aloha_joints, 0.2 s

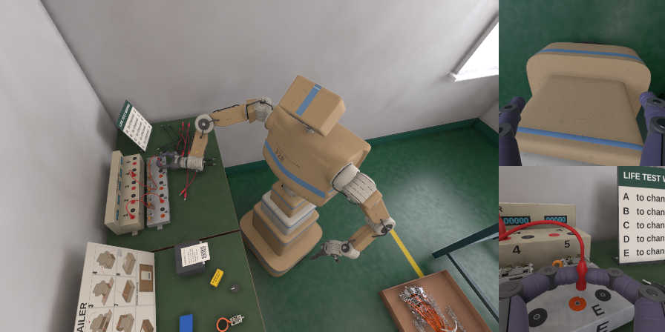R joints 84 33 -138 73 -61 -80 -67, 542 -561 874, 68 -73 -5, -73 -68 0, 4, tips 0 -11 129, 0 10 129. L joints -32 28 -7 84 -44 -37 -123, 26 314 502, -13 -23 -96, 99 7 -15, 126, tips 0 75 146, 0 -74 147. Torso joints 448. Base. Camera 650 382 1890, -39 -47 -80, -79 61 2
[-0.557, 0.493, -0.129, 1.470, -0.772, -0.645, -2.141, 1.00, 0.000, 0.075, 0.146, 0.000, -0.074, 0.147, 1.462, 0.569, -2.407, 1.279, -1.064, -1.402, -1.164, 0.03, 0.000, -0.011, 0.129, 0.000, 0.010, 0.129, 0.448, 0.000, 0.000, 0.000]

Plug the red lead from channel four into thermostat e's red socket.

[-0.557, 0.494, -0.129, 1.471, -0.773, -0.646, -2.140, 1.00, 0.000, 0.075, 0.146, 0.000, -0.074, 0.147, 1.461, 0.564, -2.416, 1.280, -1.063, -1.395, -1.155, 0.00, 0.000, 0.003, 0.120, 0.000, -0.011, 0.115, 0.448, 0.000, 0.000, 0.000]
